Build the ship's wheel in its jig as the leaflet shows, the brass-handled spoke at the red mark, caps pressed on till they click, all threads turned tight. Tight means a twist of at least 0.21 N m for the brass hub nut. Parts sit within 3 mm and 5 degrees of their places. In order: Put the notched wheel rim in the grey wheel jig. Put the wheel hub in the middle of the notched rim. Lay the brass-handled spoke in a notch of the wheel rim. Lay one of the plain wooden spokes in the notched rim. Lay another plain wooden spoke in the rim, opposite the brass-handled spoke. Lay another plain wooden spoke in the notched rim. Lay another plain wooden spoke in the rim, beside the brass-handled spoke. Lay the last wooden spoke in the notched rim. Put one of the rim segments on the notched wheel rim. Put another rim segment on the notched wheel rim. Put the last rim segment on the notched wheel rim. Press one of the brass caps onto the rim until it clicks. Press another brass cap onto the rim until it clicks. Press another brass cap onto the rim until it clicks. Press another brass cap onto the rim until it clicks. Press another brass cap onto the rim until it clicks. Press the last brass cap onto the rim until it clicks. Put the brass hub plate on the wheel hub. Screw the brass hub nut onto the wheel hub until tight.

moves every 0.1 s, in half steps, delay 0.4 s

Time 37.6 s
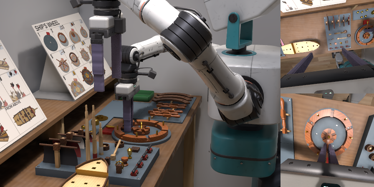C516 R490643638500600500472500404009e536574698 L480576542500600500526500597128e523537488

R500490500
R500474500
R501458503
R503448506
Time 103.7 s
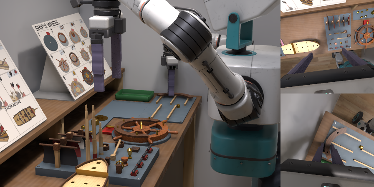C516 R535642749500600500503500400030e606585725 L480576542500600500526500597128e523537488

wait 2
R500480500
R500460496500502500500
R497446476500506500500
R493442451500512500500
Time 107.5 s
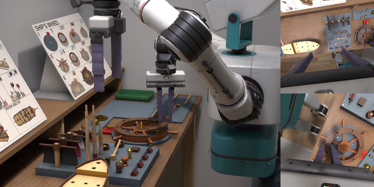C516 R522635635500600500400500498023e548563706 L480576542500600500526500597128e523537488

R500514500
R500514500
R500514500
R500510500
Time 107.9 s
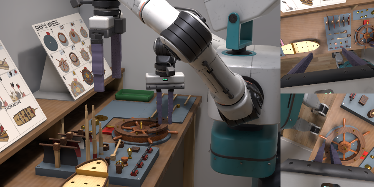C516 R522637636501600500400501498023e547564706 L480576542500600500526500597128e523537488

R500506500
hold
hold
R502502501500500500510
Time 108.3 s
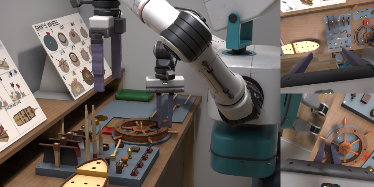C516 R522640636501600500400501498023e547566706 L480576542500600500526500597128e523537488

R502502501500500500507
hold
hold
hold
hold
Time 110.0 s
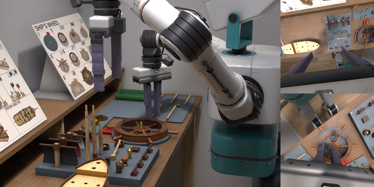C516 R509630637503600498425501434024e543566703 L480576542500600500526500597128e523537488

R448500508499396497500
R448500508501398498500
R445500509501398498500
R445500509501398498500
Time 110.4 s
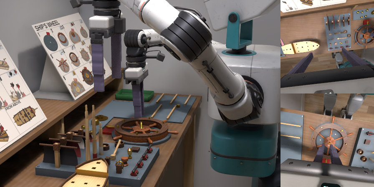C516 R497630639505600500493500400024e537571699 L480576542500600500526500597128e523537488

R445502509503398499500e479498468
R445502509503398499500
R445498509502398501500
R445500509502398501500
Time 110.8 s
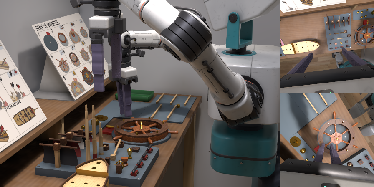C516 R485629641506600505565499424024e531573692 L480576542500600500526500597128e523537488

R443502508504398502500
R437508507504404502500
R434512507504418502500
R451516507504448502500
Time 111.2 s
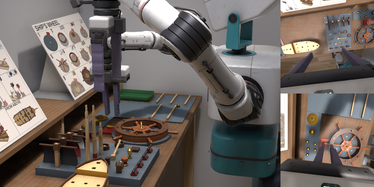C516 R473630643501600509600500490024e527573686 L480576542500600500526500597128e523537488

R469520503501478503500
R486518501
R496512500
R500506500
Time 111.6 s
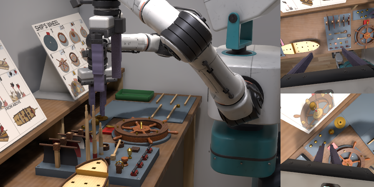C516 R460632644495599511588499547024e524575680 L480576542500600500526500597128e523537488

hold
R500502500
hold
hold
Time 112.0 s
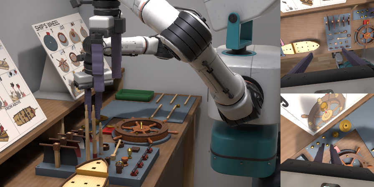C516 R458635644494599510587500549024e524576680 L480576542500600500526500597128e523537488

hold
R502510501
R502520501501498498500
R502528501
R500530500500500500500
R500528500
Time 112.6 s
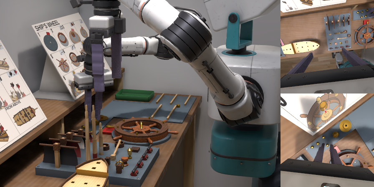C516 R458635644494599510587500549024e524577680 L480576542500600500526500597128e523537488

R500522500
R500516500
R500510500
hold
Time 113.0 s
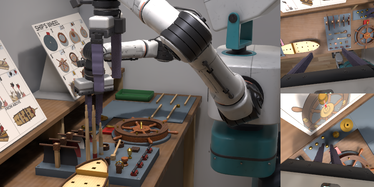C516 R459641644494599511587500549024e524580680 L480576542500600500526500597128e523537488

hold
R500500500500500500476
hold
hold
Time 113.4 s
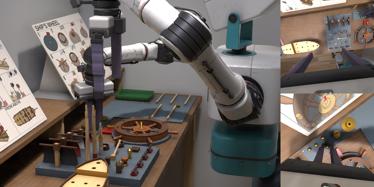C516 R459644644494599511587500549024e524581681 L480576542500600500526500597128e523537488

hold
hold
hold
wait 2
R500480500
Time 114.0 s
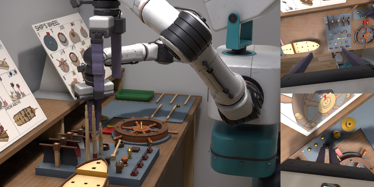C516 R459644644494599511587500549014e524581681 L480576542500600500526500597128e523537488

R500458500
R510440494
R523436487
R543446476
R564468467
R574490461
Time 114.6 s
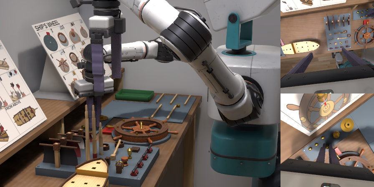C516 R459638644494599511587500549014e524577680 L480576542500600500526500597128e523537488

R575506459
R556518469
R532524483
R514522492
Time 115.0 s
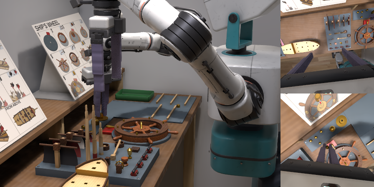C516 R470629638493599511587500549014e527573684 L480576542500600500526500597128e523537488

R504516497
hold
R500504500
hold
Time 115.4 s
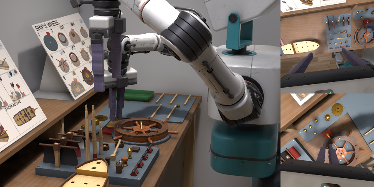C516 R480632633494599511587500549014e527575686 L480576542500600500526500597128e523537488

hold
hold
hold
hold
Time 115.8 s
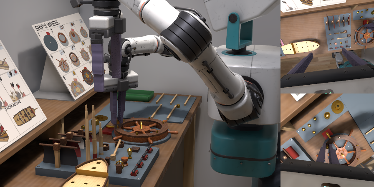C516 R480634633494599511587500549014e527575686 L480576542500600500526500597128e523537488

R500504500
R502508501
R502510501
R500508500
R500506500
R500506500
R500508500499500502500
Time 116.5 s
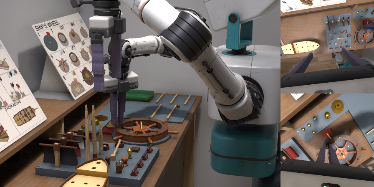C516 R480635633494599511587500549014e527576686 L480576542500600500526500597128e523537488

R500508500
hold
R500504500
hold
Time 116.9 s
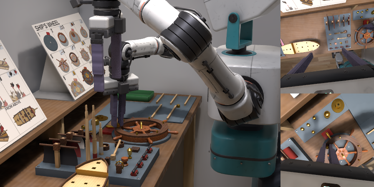C516 R480637633494599511587500549014e527576686 L480576542500600500526500597128e523537488

hold
R500508500
R500512500
R500514500
R500516500
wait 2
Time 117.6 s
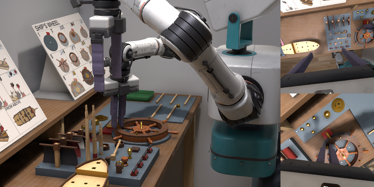C516 R480637633493599510587501549014e528577687 L480576542500600500526500597128e523537488

R500506500
R500498500
R500496500
hold
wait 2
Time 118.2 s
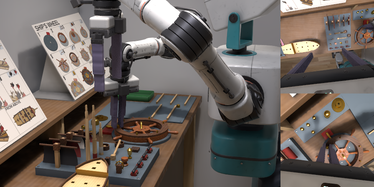C516 R480638633494599510587501549014e527577687 L480576542500600500526500597128e523537488

hold
R500500500
R500504500501500498510
hold
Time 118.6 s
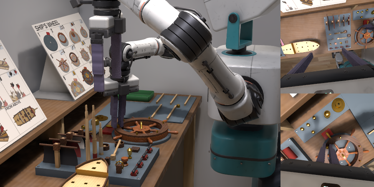C516 R480637633493599510587501549014e528577687 L480576542500600500526500597128e523537488

hold
hold
R500498500
R500486500
R496472500500496500500
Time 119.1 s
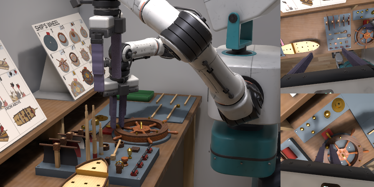C516 R480638633494599511587500549024e527577687 L480576542500600500526500597128e523537488

R479466500496478498500
R460466503495456497500
R438478505492434493500
R424492506491422491500
